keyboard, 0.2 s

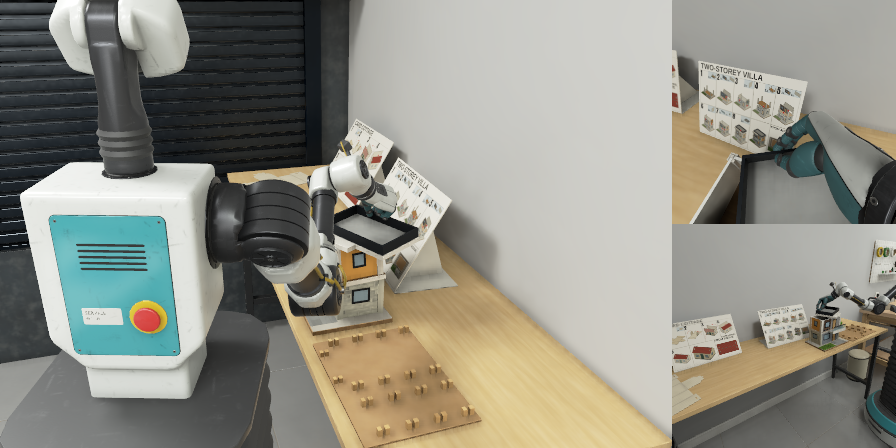R 96 535 1370, -17 82 55, 95 0 30, 2, tips 15 41 124, 24 53 126, 7 62 124, -10 43 56, -22 42 51. Base. Camera 788, 0 38 92, 100 0 0

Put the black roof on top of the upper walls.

> f2 x2
